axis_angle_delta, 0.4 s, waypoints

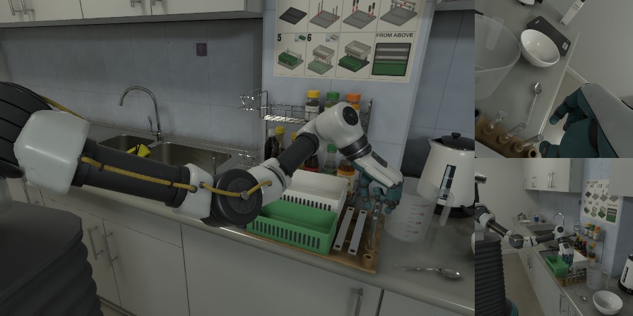R 436 -699 1004, 0 -3 -100, -16 -99 3, 14, tips 15 26 124, 15 68 126, 6 44 74, -10 40 66, -22 39 60. Base. Camera -233 -574 1376, 88 29 -38, 31 -95 -1

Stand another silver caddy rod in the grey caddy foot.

position: -0.1 0.2 -4.0; rotation: -0.83 -0.04 -0.56 0.4; gripper: 1.4; thumb: 0.0 0.0 0.0; index: 0.0 0.0 0.0; middle: 0.0 0.0 0.0; little: 0.0 0.0 0.0
base: 0.0 0.0 0.0
